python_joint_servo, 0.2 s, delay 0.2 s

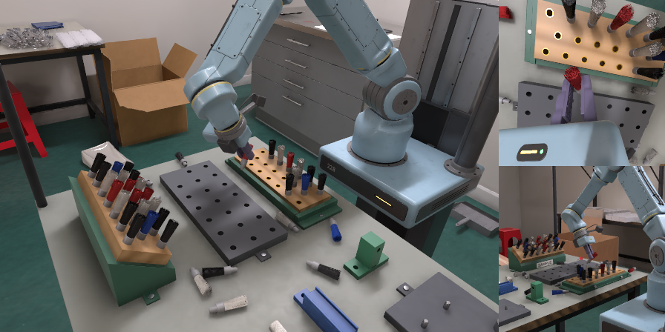R joints 20 38 20 104 -41 85 -40, 467 -60 889, -50 -4 -86, -37 91 17, 13. Torso joints 466. Base. Camera 879 525 1307, -49 -69 -53, -83 56 3
arm.servo_j([0.354, 0.665, 0.357, 1.818, -0.710, 1.480, -0.704])
arm.gripper.move(0.013)
torso.move(0.466)
base.move(0.000, 0.000, 0.000)

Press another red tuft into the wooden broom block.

arm.servo_j([0.250, 0.750, 0.295, 1.770, -0.772, 1.783, -0.667])
arm.gripper.move(0.000)
